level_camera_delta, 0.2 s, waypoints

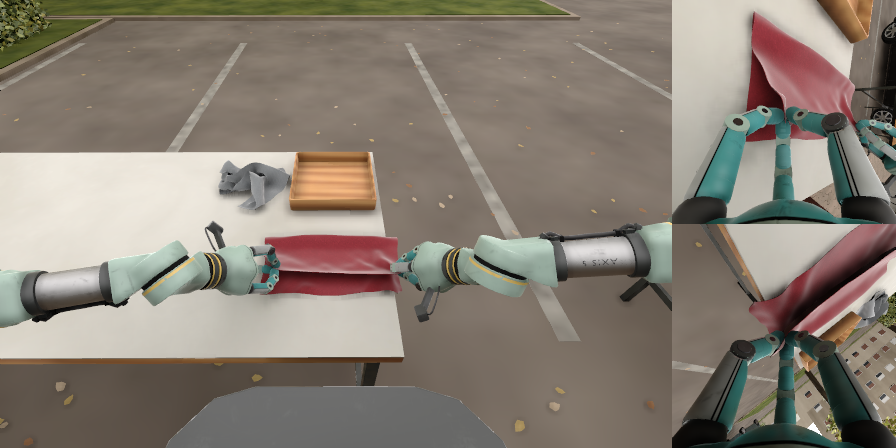R 136 532 399, -41 74 53, -46 -67 59, 0, tips 0 -7 148, 7 5 149, -4 6 148. L -133 534 398, 47 70 54, 44 -72 54, 0, tips 0 10 145, 7 -5 144, -4 -4 144. Base. Head 0 45. Camera 1396, 0 71 71, 100 0 0

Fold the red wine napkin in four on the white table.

R500502499500499500507t500515492i482488488m516486488 L500501499500500501499t500492496i491506494m508506494 B500500500 E500500
